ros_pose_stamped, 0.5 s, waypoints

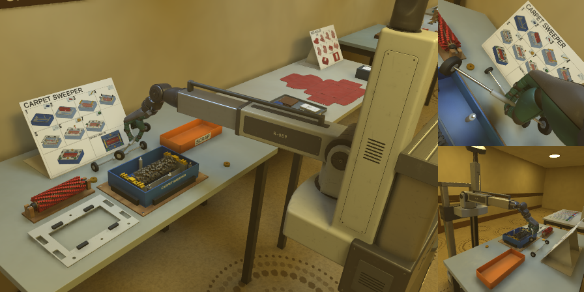R 841 118 124, -4 -1 -100, 93 36 -4, 7, tips 14 38 120, 23 59 122, 6 61 123, -8 28 65, -16 31 57. Base. Camera -285 1101 912, 52 -71 -48, -78 -62 8
pose: {position: {x: 0.8409, y: 0.1179, z: 0.1239}, orientation: {x: -0.566, y: -0.824, z: 0.014, w: 0.012}}
gripper: {position: 0.0073}
thumb: {thumb_x: 0.0140, thumb_y: 0.0379, thumb_z: 0.1205}
index: {index_x: 0.0231, index_y: 0.0595, index_z: 0.1221}
middle: {middle_x: 0.0063, middle_y: 0.0608, middle_z: 0.1226}
ring: {ring_x: -0.0078, ring_y: 0.0284, ring_z: 0.0646}
little: {little_x: -0.0165, little_y: 0.0307, little_z: 0.0566}
base: {forward: 0.0000, left: 0.0000, turn_left: 0.000}

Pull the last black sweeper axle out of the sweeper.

pose: {position: {x: 0.8690, y: 0.1147, z: 0.0639}, orientation: {x: -0.701, y: -0.713, z: -0.010, w: 0.007}}
gripper: {position: 0.0000}
thumb: {thumb_x: 0.0170, thumb_y: 0.0489, thumb_z: 0.1165}
index: {index_x: 0.0229, index_y: 0.0532, index_z: 0.1202}
middle: {middle_x: 0.0060, middle_y: 0.0550, middle_z: 0.1200}
ring: {ring_x: -0.0080, ring_y: 0.0285, ring_z: 0.0624}
little: {little_x: -0.0165, little_y: 0.0303, little_z: 0.0585}
base: {forward: -0.0002, left: -0.0004, turn_left: 0.000}
